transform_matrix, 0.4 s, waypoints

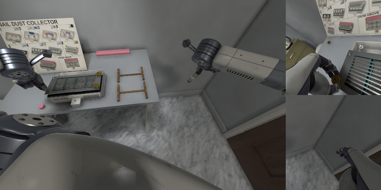R 621 -83 111, 8 2 -100, 82 -57 6, 96, tips 15 -29 113, 21 122 114, 4 122 115, -12 123 111, -29 119 90. L 244 604 107, -1 0 -100, -13 -99 0, 17, tips 14 -30 124, 24 -61 125, 6 -63 125, -10 -43 56, -22 -42 51. Base. Head 23 54. Camera 117 28 521, 54 23 -81, 39 -92 0
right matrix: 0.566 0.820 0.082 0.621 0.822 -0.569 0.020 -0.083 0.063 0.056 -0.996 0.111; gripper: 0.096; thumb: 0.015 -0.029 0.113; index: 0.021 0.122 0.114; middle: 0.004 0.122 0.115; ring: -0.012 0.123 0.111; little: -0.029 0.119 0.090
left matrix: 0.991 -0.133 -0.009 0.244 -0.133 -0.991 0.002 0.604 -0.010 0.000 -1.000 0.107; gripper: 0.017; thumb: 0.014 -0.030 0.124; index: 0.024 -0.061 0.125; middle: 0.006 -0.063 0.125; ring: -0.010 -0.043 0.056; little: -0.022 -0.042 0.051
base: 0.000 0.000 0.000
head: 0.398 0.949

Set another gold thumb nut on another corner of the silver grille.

right index: 0.022 0.122 0.114; middle: 0.004 0.123 0.114; ring: -0.012 0.124 0.111; little: -0.029 0.120 0.090
left matrix: 0.991 -0.133 -0.015 0.243 -0.133 -0.991 -0.011 0.604 -0.013 0.013 -1.000 0.100; gripper: 0.002; thumb: 0.015 -0.040 0.122; index: 0.023 -0.057 0.124; middle: 0.006 -0.058 0.123; ring: -0.011 -0.044 0.055; little: -0.021 -0.041 0.051
